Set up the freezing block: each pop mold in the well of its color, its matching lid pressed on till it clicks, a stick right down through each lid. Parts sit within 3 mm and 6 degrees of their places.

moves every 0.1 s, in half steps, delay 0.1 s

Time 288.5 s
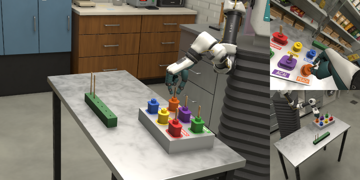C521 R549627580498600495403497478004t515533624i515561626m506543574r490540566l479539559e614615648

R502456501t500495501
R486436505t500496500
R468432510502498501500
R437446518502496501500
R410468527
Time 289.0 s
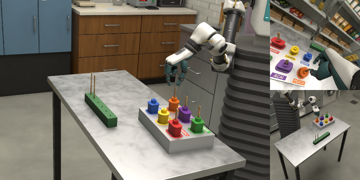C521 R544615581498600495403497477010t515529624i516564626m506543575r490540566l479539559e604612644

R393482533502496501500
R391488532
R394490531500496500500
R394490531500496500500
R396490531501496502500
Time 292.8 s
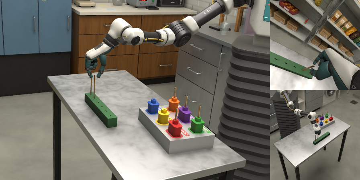C521 R466627605498600499406498467006t515532624i516562625m507543574r490540566l479539559e558586659

Rt500498500i500501500m500500501r500499500l500500501
Rt500501500i500499500m500500501r499500500l501500500
Rt500501501i500499501r500500502l500500501
Rt500502501i500498501
Rt500503501i500497501
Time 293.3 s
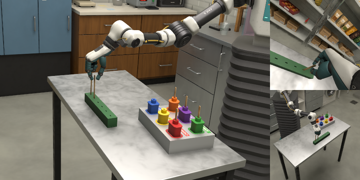C521 R466627605498600499406498467001t516534624i516558625m507543574r490540566l478539559e558586659

Rt499504500i500496500
Rt500505500i501494500
Rt500505500i501494500
Rt500504500
Rt500502499i500496499
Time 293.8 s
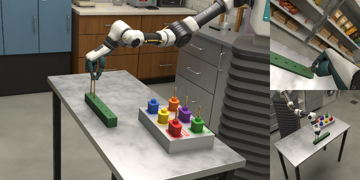C521 R466627605498600499406497467000t515538625i517552626m507543574r490540566l478539559e558586659

Rt501507497i501494498m500500499r500500498l501500499
Rt501511496i501491497m500500497r500500497l501500497
hold
Ri502490496m500500497r500500497l501500497
Rm500500497r500500497
Rm500500497r500500497l500500498
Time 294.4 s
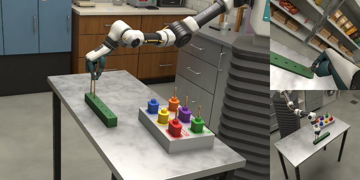C521 R466627605498600499406497467000t515539624i517552626m507543570r491540562l479539556e558586659

Rm500500497r500500497l500500498
R504484501
R504466501m500500497r500501497l500501498
R504446501
R504432501
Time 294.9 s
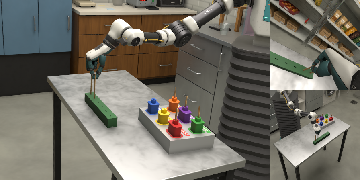C521 R466625605498600499406497467000t515540624i517552625m507543566r491540559l479540553e557586659

R519426491m500501498r499501499l500501499
R543428471502502501500
R570440451
R583454440502502501500m500501499r500501499l500501499
R589466435
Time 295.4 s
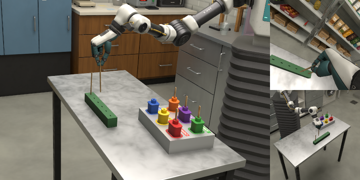C521 R474608599497600499405497468000t515540624i517552625m507544563r490541557l478541552e557585657

R592470432500502500500
R591472434500502500500
R591474434
R591472434502502499500
R589470433
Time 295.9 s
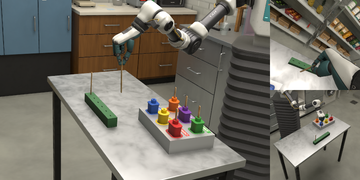C521 R498601580497600500405497470000t515540624i517552625m507545563r490542556l478542551e572591639

R591472434502502501500
R591472434500502500500
R591472434500502500500
R589474435
R588482437502502499500
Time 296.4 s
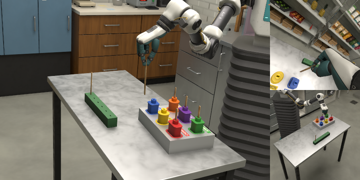C521 R521594563497600501404497471000t515540624i517552625m507545563r490542556l478542551e589589622

R583496440t502510497i501491497r500501500
R565512452500502500500
R537524473
R514524494
R504514501
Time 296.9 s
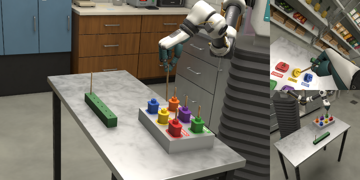C521 R536596551497600502404497473000t515540624i516553626m507545563r490543556l478542551e599588615

hold
R504498501
hold
hold
hold
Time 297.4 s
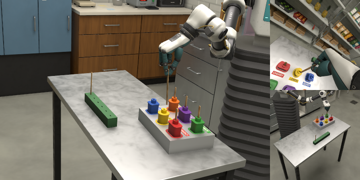C521 R536598551497600502404498473000t515540624i516553626m507545563r490543556l478542551e600589616

hold
hold
hold
R501498502
hold
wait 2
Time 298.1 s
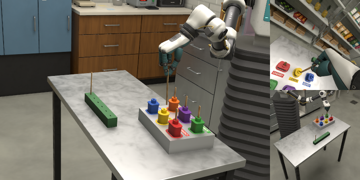C521 R536598551497600502404498473000t515540624i516553626m507545563r490543556l478542551e599589616

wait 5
R504504501498500506500
R506510500497502510500
R508514500497502510500
R506512500497502510500
R504516501
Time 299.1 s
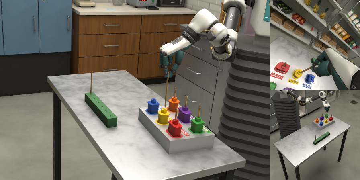C521 R536601551491600500404491474000t515540624i516553626m507545563r490543556l478542551e602592618

R504516501
R502512501
R504512501
R504508501
R504506501
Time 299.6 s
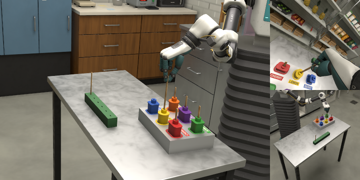C521 R537605551490599500404490474000t515541624i516553626m507545563r490543556l478542551e603593619

hold
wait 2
Rt502512496i502486495
Rt502513495i503485494
hold
hold
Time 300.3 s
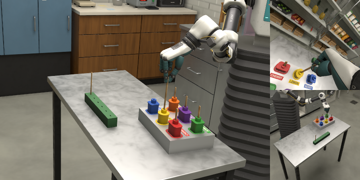C521 R537605551490599500404490474000t516541624i518552626m507545563r490543556l478542551e603594619

R504518501
R504538501
R504562501
R504574501500502500500
R503578503
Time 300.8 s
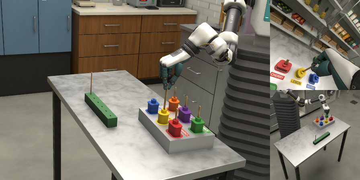C521 R537613550490599500404490474000t516541624i519552626m507545563r490543556l478542551e604596621

R503572503
R503554503
R504536501
R504518501
Rt503512495
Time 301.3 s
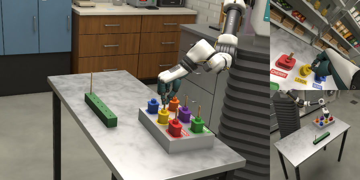C521 R536626550489599499404489475000t516541624i519552626m507545563r490543556l478542551e605599624

hold
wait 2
Rt502506498i500493497
Rt500501500i500501500
Rt500498500i500502500
Rt500496500i500503500
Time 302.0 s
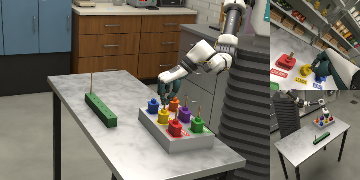C521 R537627551490599500404490475000t516540624i519554626m507545563r490543556l478542551e605600625

Rt500492500i499507499m500499503r500499502l500499501
Rt500492500i498507499m500499506r500498504l501497503
Rt500497501i498505500r500499503l500499504
Rt499500501m500500506r500499506l500499503
Ri499500500m500500502l500501504
